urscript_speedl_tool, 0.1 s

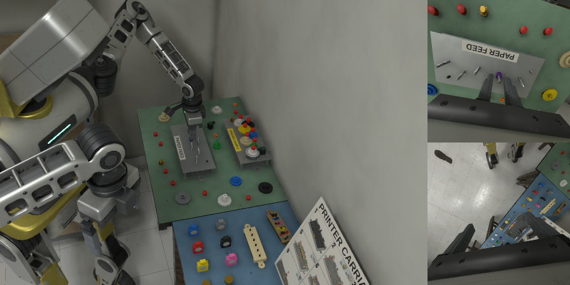R -152 692 470, 0 100 0, 47 0 88, 110. L -29 1061 1114, 0 100 0, -25 0 97, 24. Base. Camera 1129, 3 70 71, 100 -5 0

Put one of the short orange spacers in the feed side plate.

speedl(in_tool([0.000, 0.000, 0.000, 0.00, 0.00, 0.00]), a=5) # right
rq_move(0) # right
speedl(in_tool([-0.046, 0.018, -0.191, 0.00, 0.00, 0.00]), a=5) # left
rq_move(199) # left
set_base([0.000, 0.000, 0.00])
